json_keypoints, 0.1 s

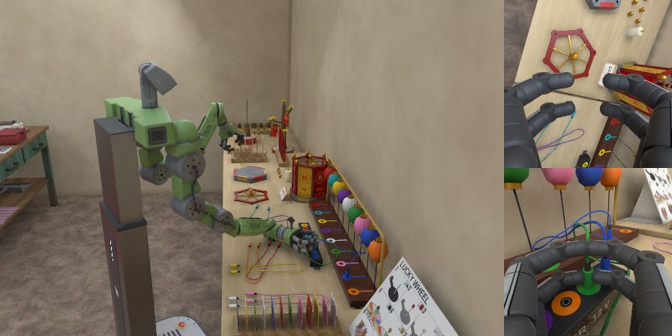R 565 -374 72, 29 -96 3, -96 -29 -1, 0, tips 19 -6 132, 18 5 132, -18 10 130, -18 -11 130. L 596 357 298, 49 16 -86, 87 -11 48, 28, tips 18 22 131, 18 -22 131, -18 -22 131, -18 22 131. Base. Camera -511 -1654 1019, 48 80 -34, 86 -52 0
{"right": {"points": [529.9, -259.3, 68.0, 574.8, -371.0, 72.1, 555.7, -376.8, 71.9], "thumb": [18.6, -5.8, 131.7], "index": [18.4, 4.7, 132.4], "middle": [-18.4, 10.5, 130.5], "ring": [-18.4, -11.2, 130.4]}, "left": {"points": [537.4, 337.7, 401.2, 617.3, 353.9, 309.9, 575.4, 359.2, 286.8], "thumb": [18.4, 22.0, 130.6], "index": [18.4, -22.1, 130.9], "middle": [-18.4, -22.1, 130.9], "ring": [-18.4, 22.1, 130.9]}, "base": [0.0, 0.0, 0.000]}

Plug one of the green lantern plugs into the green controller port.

{"right": {"points": [530.1, -259.7, 68.3, 575.0, -371.3, 72.4, 555.9, -377.2, 72.2], "thumb": [18.3, 17.3, 109.1], "index": [18.4, -29.8, 95.8], "middle": [-18.4, -21.9, 100.6], "ring": [-18.4, 21.8, 100.4]}, "left": {"points": [537.8, 338.0, 400.9, 617.8, 354.1, 309.6, 575.6, 359.5, 286.4], "thumb": [18.4, 22.1, 131.1], "index": [18.4, -22.0, 131.0], "middle": [-18.4, -22.0, 131.0], "ring": [-18.4, 21.9, 131.2]}, "base": [0.1, 0.0, 0.000]}
